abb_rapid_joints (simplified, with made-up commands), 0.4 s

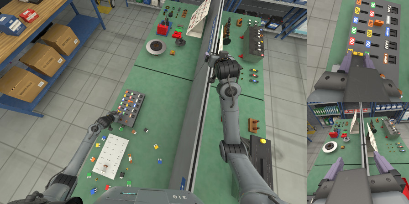R joints 25 20 -11 105 0 -70 20, 684 -314 512, 85 -19 -49, -16 -98 9, 94. L joints -10 26 -9 83 -21 -27 24, 449 313 68, 57 -16 -81, -27 -96 0, 38. Torso joints 716. Base. Camera 216 3 973, 36 2 -93, 6 -100 0
T_ROB_R: MoveAbsJ [25.3,20.4,-10.6,104.9,-0.2,-70.0,20.4], v10, fine, tool0;
T_ROB_R: g_MoveTo 94.0;
T_ROB_L: MoveAbsJ [-10.3,25.7,-9.1,83.0,-21.5,-27.5,23.7], v10, fine, tool0;
T_ROB_L: g_MoveTo 37.9;
Set_torso [715.7];
Set_base [0.0,0.0,0.0];

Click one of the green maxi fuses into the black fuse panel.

T_ROB_L: MoveAbsJ [-10.7,26.0,-8.8,84.1,-22.0,-28.1,24.2], v20, fine, tool0;
T_ROB_L: g_MoveTo 42.9;
Set_base [0.0,0.1,0.0];
